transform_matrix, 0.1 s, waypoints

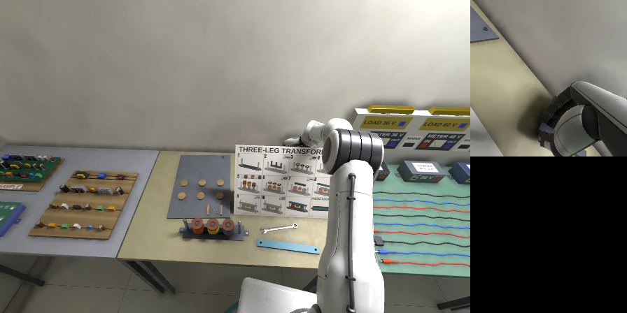R 792 57 24, -17 -9 -98, 87 46 -19, 14, tips 21 49 176, 33 85 177, 9 85 178, -14 57 85, -30 58 77. Base. Camera 21 174 859, 67 15 -73, 22 -98 0
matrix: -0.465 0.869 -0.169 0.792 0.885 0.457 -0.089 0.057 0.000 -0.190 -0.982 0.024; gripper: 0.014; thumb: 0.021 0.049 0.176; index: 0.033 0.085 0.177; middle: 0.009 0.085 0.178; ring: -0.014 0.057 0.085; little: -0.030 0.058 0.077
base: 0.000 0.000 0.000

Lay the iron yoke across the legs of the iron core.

matrix: -0.464 0.869 -0.171 0.790 0.886 0.455 -0.093 0.059 -0.003 -0.195 -0.981 0.024; gripper: 0.001; thumb: 0.023 0.063 0.171; index: 0.032 0.079 0.175; middle: 0.008 0.076 0.174; ring: -0.014 0.058 0.082; little: -0.030 0.059 0.073
base: 0.000 -0.001 0.000
